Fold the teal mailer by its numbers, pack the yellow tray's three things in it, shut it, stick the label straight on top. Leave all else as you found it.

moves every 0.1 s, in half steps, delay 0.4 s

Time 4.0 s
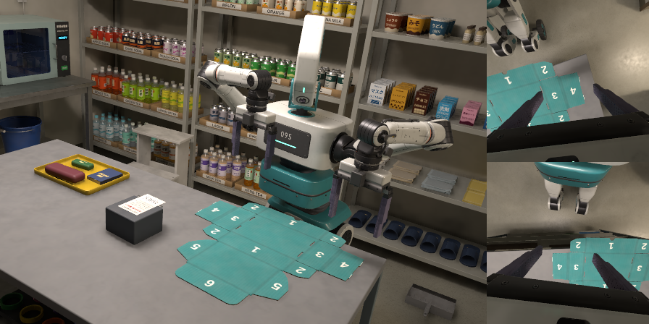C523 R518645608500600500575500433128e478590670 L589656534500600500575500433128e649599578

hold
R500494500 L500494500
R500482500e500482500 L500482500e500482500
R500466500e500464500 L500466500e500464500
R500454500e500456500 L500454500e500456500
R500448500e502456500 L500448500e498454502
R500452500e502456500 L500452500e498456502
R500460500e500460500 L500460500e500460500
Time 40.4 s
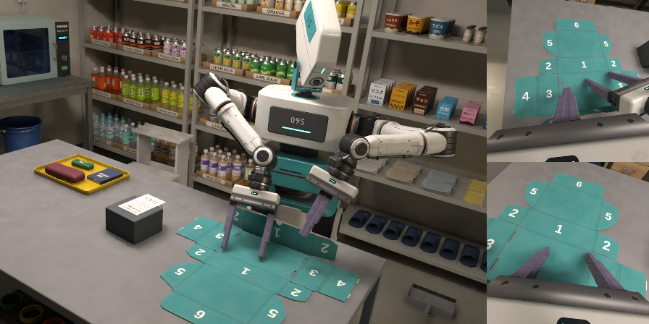C523 R514680527483583447405500530095e481590611 L555660514462587469415480548000e647602568

L513552426490500490500
L509556434490498492500
L507554442490498494500
L504536464
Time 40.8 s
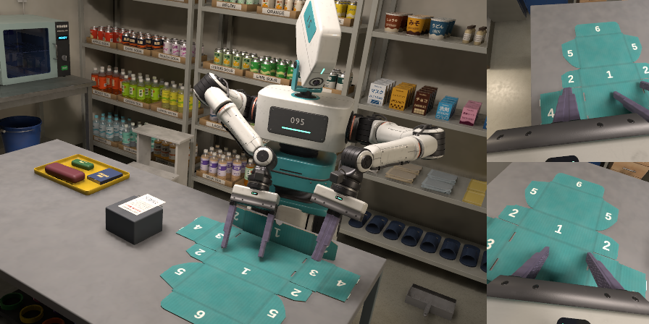C523 R514680527483583447405500530095e481590612 L560665494473589463413494549000e638604565

L500514486
hold
hold
hold
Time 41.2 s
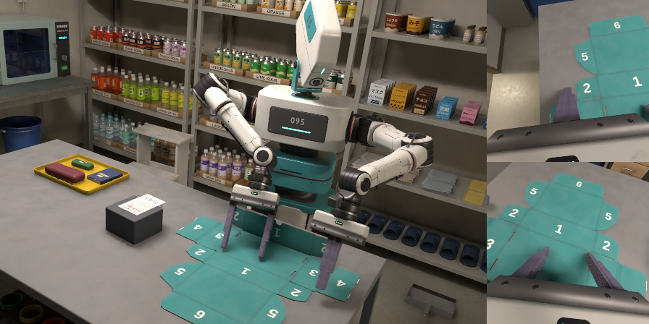C523 R514680527483583447405500530095e481590612 L561675483477588458413500549000e632608563

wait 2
L496516498
L494530498
L492536500
L490532500
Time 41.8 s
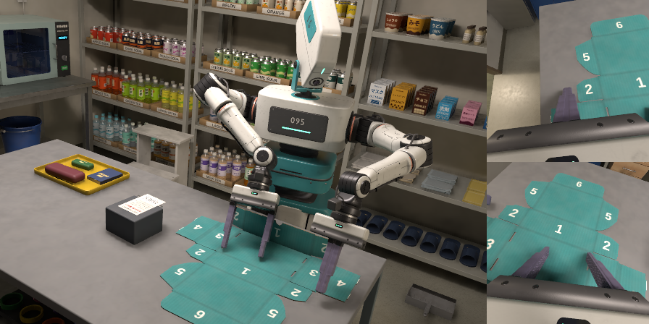C523 R514680527483583447405500530095e481590612 L562675483477587457413501549000e631609563

L482520506
L478508510
L482508508
L490506502
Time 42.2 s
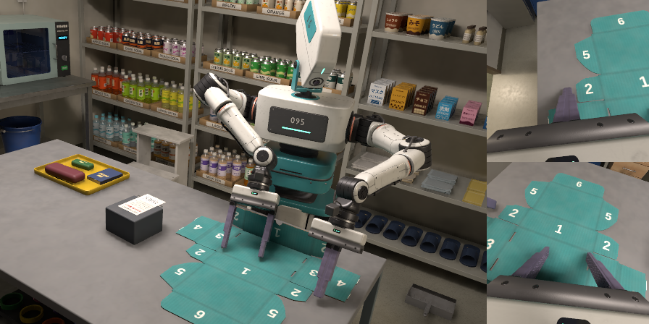C523 R514680527483583447405500530095e481590612 L561679483477587457413500549000e631611562

L492502500
L490496500502502502500
L490490500504502506500
L490486502506502510500
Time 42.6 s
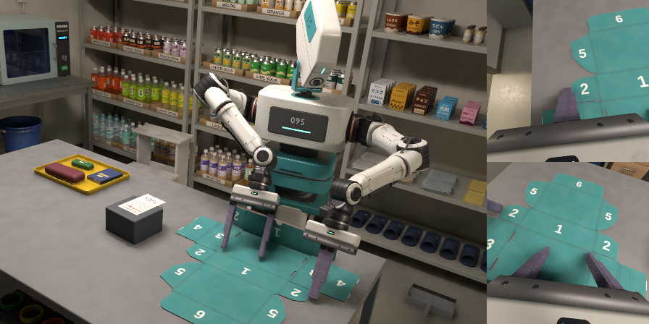C523 R514680527483583447405500530095e480590611 L558681485477587457413501548000e629611562

L488486502508502514500
L488488502512500520500
L488488502514500524500
L488488504516502528500
